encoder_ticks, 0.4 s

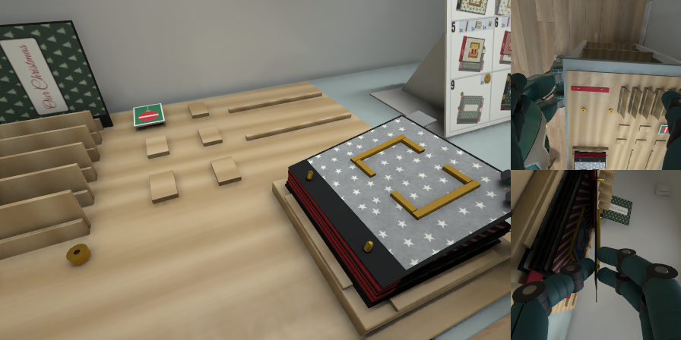R joints -45 38 15 126 133 -43 -112, 227 -291 92, 72 68 -17, -1 26 97, 1, tips 0 -9 145, 12 9 147, -12 8 146. L joints 109 106 -70 126 -59 102 47, 289 343 354, 1 0 -100, 100 0 1, 126, tips 0 75 145, 12 -74 147, -12 -74 147. Torso joints 482. Base. Head -22 42. Camera 186 -31 244, 69 -28 -67, -37 -93 0
1536,2479,2214,3485,3566,1555,771,1,0,-9,145,12,9,147,-12,8,146,3289,3256,1248,3476,1382,3210,2588,126,0,75,145,12,-74,147,-12,-74,147,482,0,0,2048,1798,2527

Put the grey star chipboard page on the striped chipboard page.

1478,2663,2207,3574,3446,1737,950,5,0,-10,145,12,11,146,-12,11,146,3289,3256,1248,3476,1382,3210,2588,126,0,75,145,12,-74,147,-12,-74,147,482,0,0,2048,1799,2526
